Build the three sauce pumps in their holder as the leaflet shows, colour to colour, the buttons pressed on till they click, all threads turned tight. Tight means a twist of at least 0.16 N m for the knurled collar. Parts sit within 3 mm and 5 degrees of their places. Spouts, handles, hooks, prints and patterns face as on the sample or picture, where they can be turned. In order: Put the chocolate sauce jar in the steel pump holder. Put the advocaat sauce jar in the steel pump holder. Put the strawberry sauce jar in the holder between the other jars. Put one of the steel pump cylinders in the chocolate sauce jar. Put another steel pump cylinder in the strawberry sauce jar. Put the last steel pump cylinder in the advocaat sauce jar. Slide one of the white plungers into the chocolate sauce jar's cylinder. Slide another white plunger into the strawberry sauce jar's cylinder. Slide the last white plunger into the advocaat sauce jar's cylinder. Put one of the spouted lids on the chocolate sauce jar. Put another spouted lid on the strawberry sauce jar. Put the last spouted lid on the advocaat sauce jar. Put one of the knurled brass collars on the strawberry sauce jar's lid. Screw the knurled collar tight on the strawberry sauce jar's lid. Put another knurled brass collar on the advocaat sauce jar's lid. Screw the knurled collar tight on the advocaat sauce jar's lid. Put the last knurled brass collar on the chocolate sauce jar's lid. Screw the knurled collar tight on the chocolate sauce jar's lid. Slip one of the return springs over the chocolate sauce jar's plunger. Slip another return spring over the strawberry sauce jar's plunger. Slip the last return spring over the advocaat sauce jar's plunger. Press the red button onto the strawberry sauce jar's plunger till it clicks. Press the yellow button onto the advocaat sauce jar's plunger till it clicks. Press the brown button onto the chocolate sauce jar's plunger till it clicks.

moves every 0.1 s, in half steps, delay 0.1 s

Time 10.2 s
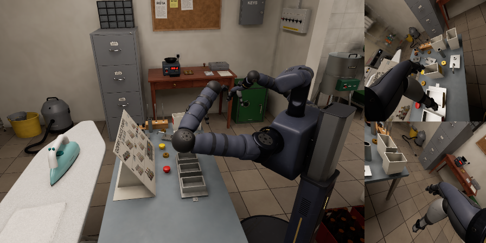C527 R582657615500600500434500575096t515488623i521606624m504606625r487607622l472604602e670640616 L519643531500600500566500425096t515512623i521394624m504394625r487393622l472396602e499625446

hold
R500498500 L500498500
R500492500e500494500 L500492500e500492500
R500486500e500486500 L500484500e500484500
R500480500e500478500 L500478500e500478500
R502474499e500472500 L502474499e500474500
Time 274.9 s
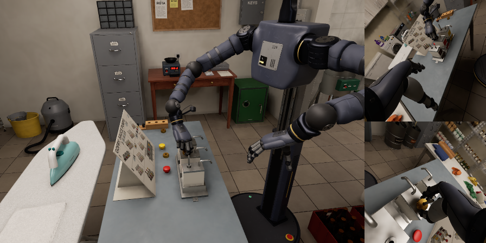C527 R500667491500600501538501408025t513526624i526566626m506566625r490540560l479539554e513592580 L570622409500600500587500450096t515512623i521394624m504394625r487393622l472396602e664552404

R503500500500564500500e498494535
R503500500500562500500
R504500502500562500500t508536485i495481493m499484493r500501499l500501499
R504500502501566502500t509539482i495479492m499482492
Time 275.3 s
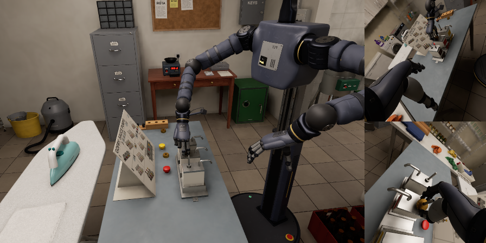C527 R501667491501600501491501400025t513526624i526566626m506566625r490541557l479540552e512590588 L570622409500600500587500450096t515512623i521394624m504394625r487393622l472396602e664552404

R503500500501570502500i496478492r500501499l500501499
R503502500500574500500r499501499l500501499
R503502500500590500500t507539483
R502504499501608502500
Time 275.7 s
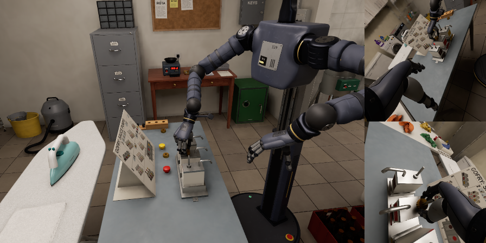C527 R501667491501600500441500419025t515527624i525567626m506566625r490542556l478542551e518599590 L570622409500600500587500450096t515512623i521394624m504394625r487393622l472396602e664552404

R502504499501616502500
R503504500503614500500e553548413
R502504499503596500500
R502504499503578500500
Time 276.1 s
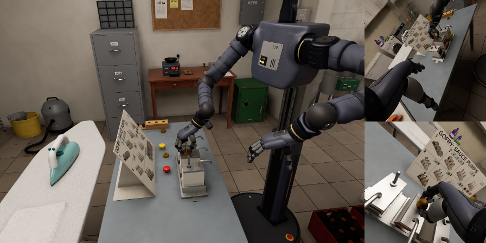C527 R501667491501600499401500488025t513526624i526566626m506566625r490542556l478542551e530613578 L570622409500600500587500450096t515512623i521394624m504394625r487393622l472396602e664552404

R502504499503570500500
R503504500504568499500t513539482r500501499
R503504503503562497500e524496437
R504504502502554499500t516539483m499479491
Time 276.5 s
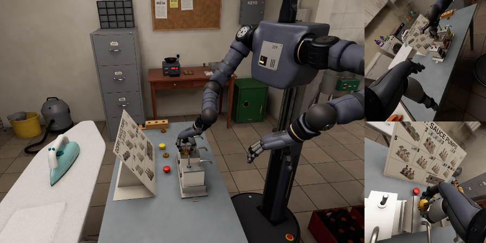C527 R501667490500600499407500538024t509527624i526564625m507568625r490542556l478542551e538616563 L570622409500600500587500450096t515512623i521394624m504394625r487393622l472396602e664552404

R505504503502546499500e508486455
R505504503502538499500e498484466
R507504505502522499500t518538482m497477490
R507502505502510496500
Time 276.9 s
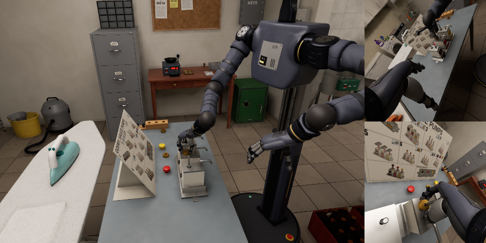C527 R501667490499600499422500563023t507528623i526562625m509569625r490543556l478542551e539613554 L570623408500600500587500450096t515512623i521394624m504394625r487393622l472396602e664552404

Rt521539482m496476489
hold
Rt516529489i495487495m499482493
Rt504508499i498496499m503495499
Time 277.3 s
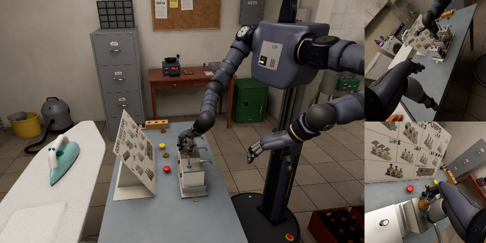C527 R501667490500600500423500564022t508528623i527563625m503567625r490543556l478542551e539613553 L570622408500600500587500450096t515512623i521394624m504394625r487393622l472396602e664552404

Rt499498500i499500500m503502501
Rt499497500i499501500m501503500
Rt500496500i499502500m501504500
Rt500495500i499504500m502504500r500500501
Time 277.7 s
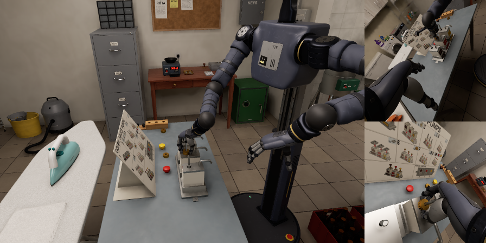C527 R501667490500600500424500565028t507526623i528565625m506572626r490543556l478542551e539613552 L570622408500600500587500450096t515512623i521394624m504394625r487393622l472396602e664552404

Rt504492500i499511499m502509499r500499502l500499501
Rt506494500i498511499m500508499r500498506l501498505
R503502503500500500500t506496501i496508500m499505500r500499504l500498504
Rt504499501i497501501m499499500r500499506l501499506
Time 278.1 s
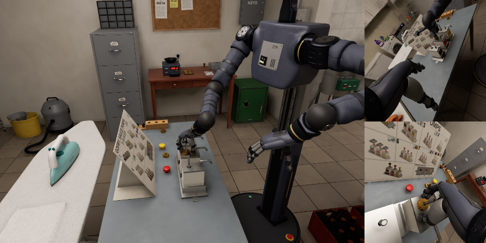C527 R501668491501600500424500565045t512518623i526576625m508581625r490541560l478540554e539613552 L570622409500600500587500450096t515512623i521394624m504394625r487393622l472396602e664552404

R500500500m499496501r500499505
Ri500498500m499496500l501499504
Ri500498500m499497500r500500502l500500502
Rm500497500l500500501
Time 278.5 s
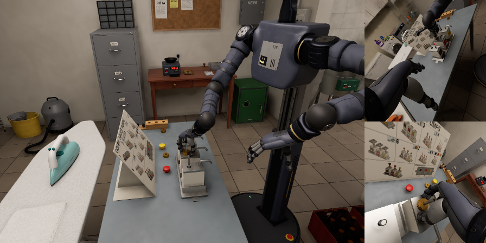C527 R501668491500600500424500565044t514518624i524576625m506577625r490540565l479539559e539613553 L570622409500600500587500450096t515512623i521394624m504394625r487393622l472396602e664552404

hold
R500500500500496500500m500499500
R500500500500478500500t501507499i500496499m500497499l500500499
R498500501500456500500t502516497i499492498m500493498r500500497l501500497
R497500503500432500500t502521495i499489498m500490497e469502566
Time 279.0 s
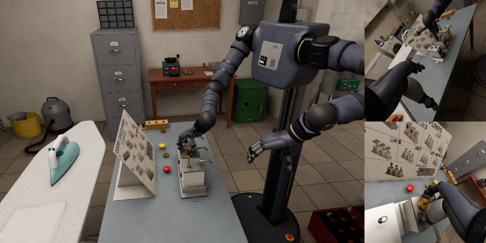C527 R502668491500600500420500560041t515519624i524574625m506574625r490540566l478539559e539613554 L570622408500600500587500450096t515512623i521394624m504394625r487393622l472396602e664552404

R498498504500418500500t500495501i500502501m500502501r500500501l500500501
R500498503499424498500t498491501i501504501r500500502l500500502
R500498503499440498500t496490502i501504501m500505502r500500502
R500498500500468500500t498496500m500502500r500500501
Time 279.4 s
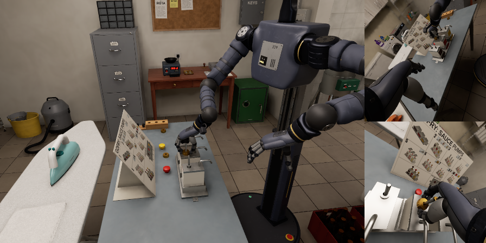C527 R501667491500600500401500510035t516523624i523573625m506572625r490540565l479539559e532613569 L570622409500600500587500450096t515512623i521394624m504394625r487393622l472396602e664552404

R500498500500490500500t500500501i500499500
Rt501502500i500499500
R500500500
Rt500506500i500494500m500495501
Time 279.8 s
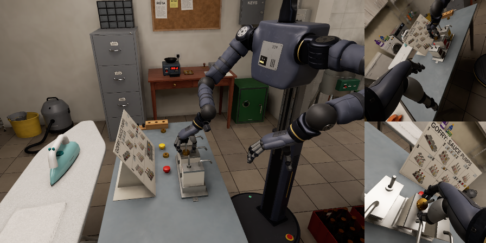C527 R501667491500600500400500495040t515519625i524574626m506574625r490540566l479539559e530612573 L570622409500600500587500450096t515512623i521394624m504394625r487393622l472396602e664552404

hold
Rt500505500i500493500m500495500
Rt500505499i500499499m500494499
Rt500501499m500494499
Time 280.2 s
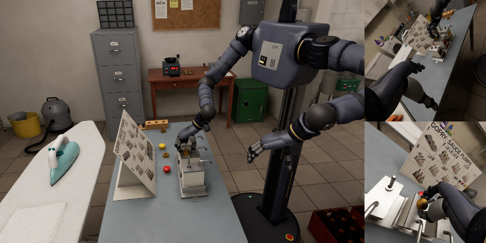C527 R501667491501600500400501496030t515524625i524569626m506570626r490540566l479539559e530612573 L570622409500600500587500450096t515512623i521394624m504394625r487393622l472396602e664552404

Ri499497500m500499500
Rt502517496i498489498m500493497r500500499l500500499
Rt503528491i498484496m499488495r500500497l500500497
R502500499500502500500t503529490i498484495m499487494l501500497
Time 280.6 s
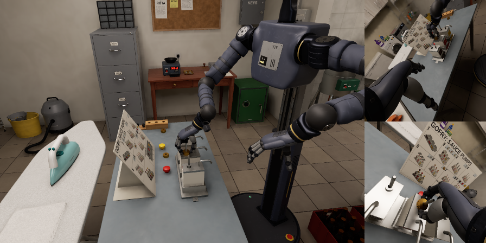C527 R501667491500600500400500496028t515525624i524568626m506567625r490540566l479539559e530612573 L570622409500600500587500450096t515512623i521394624m504394625r487393622l472396602e664552404

R500502500500510500500t503529490i498483495m500487495r500500497
R500502500500518500500t504529490r500500497l501501498e503500485
R500502500500522500500t505532488i498482494m500486494l501501498
R500502500500528500500t506535485i497480493m499484493r500500497l500500498
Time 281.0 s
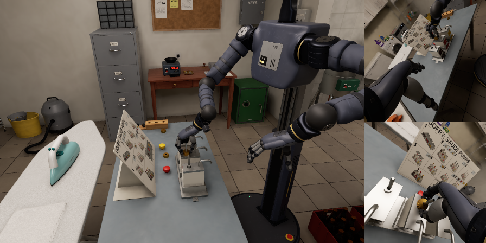C527 R501667491500600500400500502025t513527624i524567626m507566625r490540562l479540556e531612571 L570622409500600500587500450096t515512623i521394624m504394625r487393622l472396602e664552404

R500502500500544500500t508539483i496479493m499482492l500500498
R502502499500558500500t510539483r500501497l500500498
R502502499500558500500m499481492l500501498
R503502500502554499500t517538483m498480491r500501498
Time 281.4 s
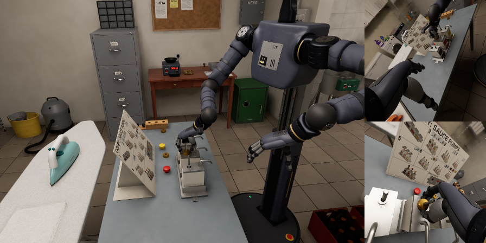C527 R501667491500600499405500532024t506528623i525565625m507567625r490540559l479540553e535614563 L570622409500600500587500450096t515512623i521394624m504394625r487393622l472396602e664552404

R505502503502548499500e515492455
R507502505502538499500t524538483i496483493m497478490r500501499l500501499
R507502505502524499500e501490479
Rt522538483m497475489r499501499
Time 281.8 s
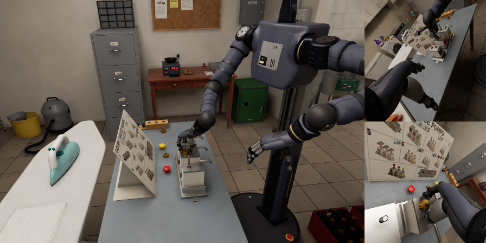C527 R501667490500600500421500561023t505529623i524563625m508570625r490541557l478541552e538612554 L570623408500600500587500450096t515512623i521394624m504394625r487393622l472396602e664552404

hold
Rt523538482r500501499
Rt517528490i498489496m498482493
Rt504509498i499497499m499494498
Rt498499500i500501500m500501500r500499500
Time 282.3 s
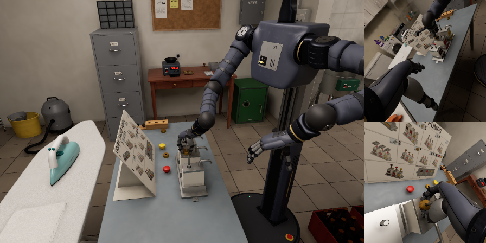C527 R501667490500600500423500564024t507528623i524563625m507570625r490542556l478542551e538612553 L570623408500600500587500450096t515512623i521394624m504394625r487393622l472396602e664552404

Rt499498500i500502500m500501500
Rt500496500i500503500m500502500
Rt501495500i499504500m500502500r500500501l500500501
Rt506488501i499510501m499507500r500499504l500499501
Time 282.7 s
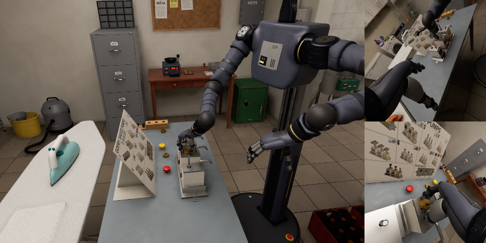C527 R501667490500600500424500565028t505527623i525566625m508574626r490542556l478542551e538612553 L570622409500600500587500450096t515512623i521394624m504394625r487393622l472396602e664552404

Rt509488501i499511500m499507499r500499503l501498505
Rt510491501i498509500m499504499r500499506l500499503
Rt505499501i499504500m499502500l501498504
R498500501t501503500i500499500m499498500r500499503l501498503
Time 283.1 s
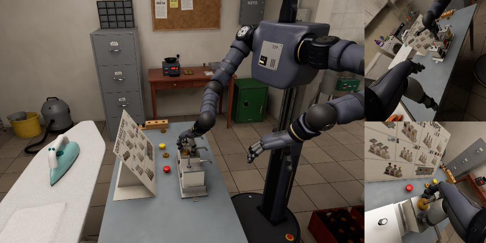C527 R502668491500600500424500565049t514515624i524577625m507581625r490540560l478540555e538612553 L570622409500600500587500450096t515512623i521394624m504394625r487393622l472396602e664552404

Rm500495500r500500502
Rt500507499i500498500m500498500r500500503l500500503
Rt502522496i499490499m500491498r500501500l500501500
Rt503534490i498483497m500485496r500500497l500501498
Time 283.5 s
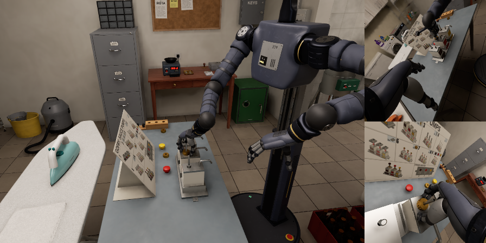C527 R501668491500600500424500565044t515519624i524577625m506578625r490540565l479538558e538612553 L570622409500600500587500450096t515512623i521394624m504394625r487393622l472396602e664552404

R500498500t502525492i499486497m500487496r500500497l501501497
R498492501t499486502i501504500m500505502r500500502l500500502
R497478500t499483503i501505501m500506503l500500503
R497452500t500483502m500507503r500500502
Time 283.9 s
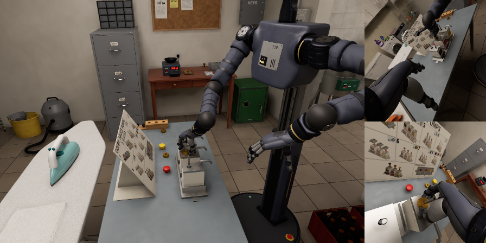C527 R502667491500600500424500565028t515529623i524572625m506571624r491540563l479539557e538612553 L570622408500600500587500450096t515512623i521394624m504394625r487393622l472396602e664552404

R500436500t500494500i500502500m500502500r500500501l500500501
R500442500t500502500i500499500e481486505
R502454496497498500500t500504500m500499499e445452505
R500470500500500500500t500503500m500499500e429434508
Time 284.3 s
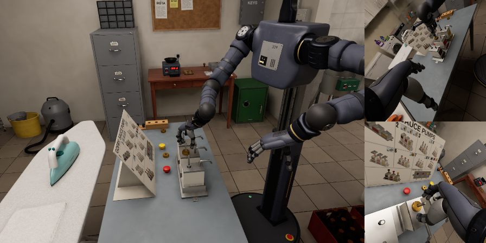C527 R501656491500600500424500565046t515515625i524576625m506576625r491540566l479539559e535610553 L570622409500600500587500450096t515512623i521394624m504394625r487393622l472396602e664552404

Re457456504
R498500504
hold
R501498502
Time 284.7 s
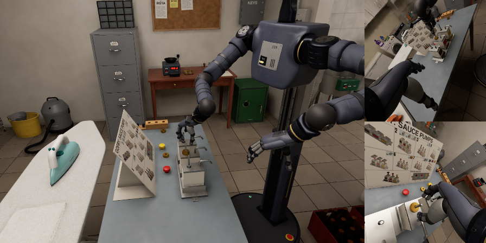C527 R501652491500600500424500565043t515518625i524575626m506575625r490540566l479539559e526601554 L570622409500600500587500450096t515512623i521394624m504394625r487393622l472396602e664552404

hold
R500500500
Re510512500
hold
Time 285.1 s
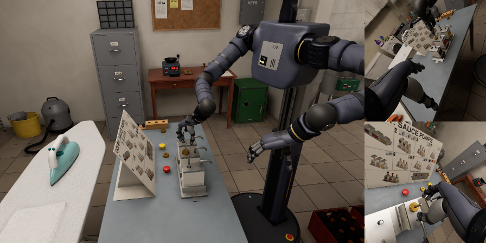C527 R501652491500600500424500565043t515518625i524575626m506575625r490540566l479539559e526601554 L570622409500600500587500450096t515512623i521394624m504394625r487393622l472396602e664552404

hold
hold
R496492514500496500500t500498500i500502500m500503500
R489482532500490500500e477492539
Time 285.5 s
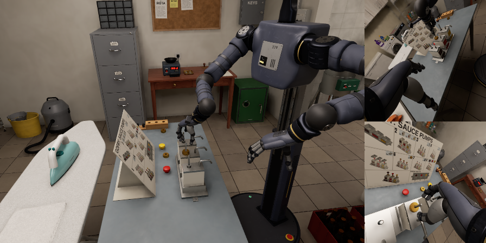C527 R501652491500600500424500565043t515518625i524575626m506575625r490540566l479539559e527602554 L570622409500600500587500450096t515512623i521394624m504394625r487393622l472396602e664552404

R479474560500482500500m500502500e462486574
R469470586500474500500
R463480604500470500500
R461492608500466500500
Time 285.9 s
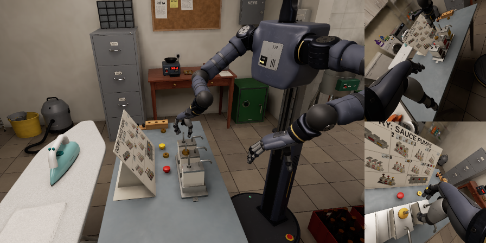C527 R497647502500600500416500555047t515516625i524577626m506578625r490540566l479539559e520600569 L570623408500600500587500450096t515512623i521394624m504394625r487393622l472396602e664552404

R463506610500462500500e485470643
R461514608500460500500e496462645
R461522608500458500500e510458641
R463528607500458500500e523454633
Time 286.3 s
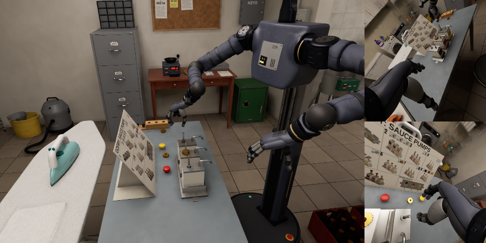C527 R489647526500600500404500529047t515516625i524577626m506578625r490540566l479539559e517594600 L570622409500600500587500450096t515512623i521394624m504394625r487393622l472396602e664552404

R463532607500458500500e531450621
R464536606500458500500e537448609
R465542603500456500500
R463544601499456498500
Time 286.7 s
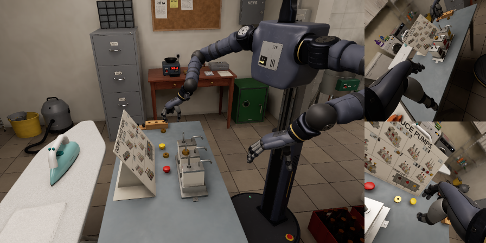C527 R481654550500600500400500497047t515516625i524577626m506578625r490540566l479539559e523584626 L570622409500600500587500450096t515512623i521394624m504394625r487393622l472396602e664552404

R464548599499456498500
R464552596498458501500
R467558593498458501500
R471558588499460498500
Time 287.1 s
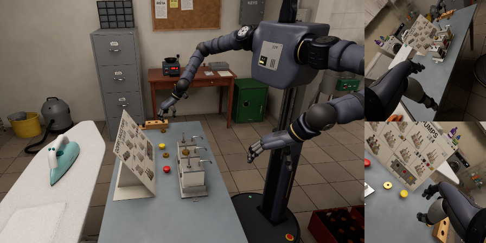C527 R473665571500600501406501465047t515516625i524577626m506578625r490540566l479539559e531575640 L570622409500600500587500450096t515512623i521394624m504394625r487393622l472396602e664552404

R475544564498472501500
R483530539498482501500
R490528526500486500500
R490526523500488500500
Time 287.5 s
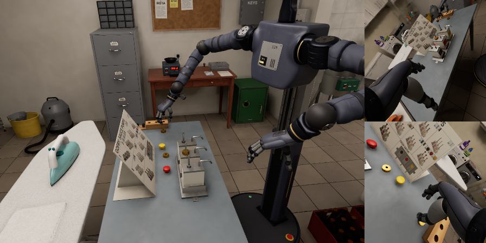C527 R468675586501600500416501445047t515516625i524577626m506578625r490540566l479539559e530573641 L570622409500600500587500450096t515512623i521394624m504394625r487393622l472396602e664552404

R492526525500488500500
R488530530498488501500
R483542542501484502500e451494442
R482550551503480500500e466522445
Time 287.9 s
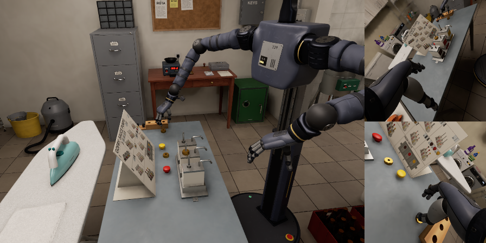C527 R466681592500600499422500438047t515516625i524577626m506578625r490540566l479539559e523569634 L570622409500600500587500450096t515512623i521394624m504394625r487393622l472396602e664552404

R490552544502480499500e483544457
R494544533500486500500e496546470
R496528521500492500500e501536482
R499512511
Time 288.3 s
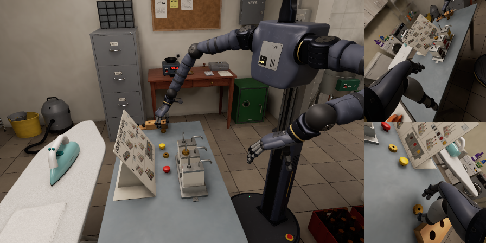C527 R462691601500600500431500428047t515516625i524577626m506578625r490540566l479539559e518576624 L570623409500600500587500450096t515512623i521394624m504394625r487393622l472396602e664552404

hold
hold
hold
R499512498
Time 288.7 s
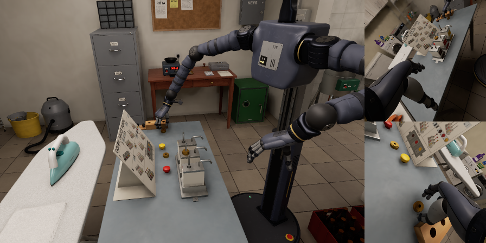C527 R462693602500600500432500427047t515516625i524577626m506578625r491540566l479539559e518578623 L570622409500600500587500450096t515512623i521394624m504394625r487393622l472396602e664552404

R499524498
R500528497
R500526500e508532488
R502520499e509526492
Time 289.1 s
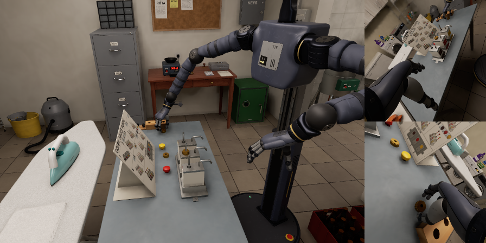C527 R462697602500600500432500427047t515516625i524577626m506578625r490540566l479539559e519583620 L570622409500600500587500450096t515512623i521394624m504394625r487393622l472396602e664552404

R500512500e506518495
R500506500e503508497
Re500502500
hold
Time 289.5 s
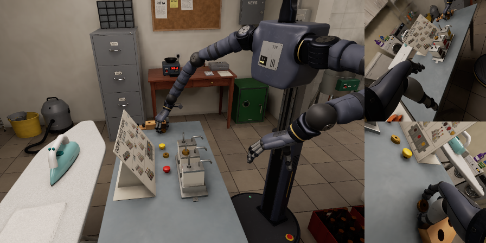C527 R462700602500600500432500427047t515516625i524577626m506578625r490540566l479539559e520587619 L570622409500600500587500450096t515512623i521394624m504394625r487393622l472396602e664552404

hold
Rt500505500i500495500m500496500
Rt500506500i500494500m500495500
Ri500494500m500495500
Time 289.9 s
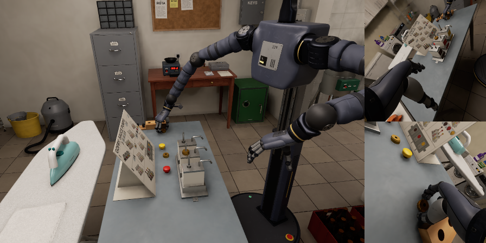C527 R462700602500600500432500427042t515518625i524575626m506576625r490540566l479539559e520587619 L570622409500600500587500450096t515512623i521394624m504394625r487393622l472396602e664552404

Rt500505500i500494500m500495500
Rt500505500i500494500m500495500
Rt500505500i500494500m500495500
Rt500501500i500494500m500495500
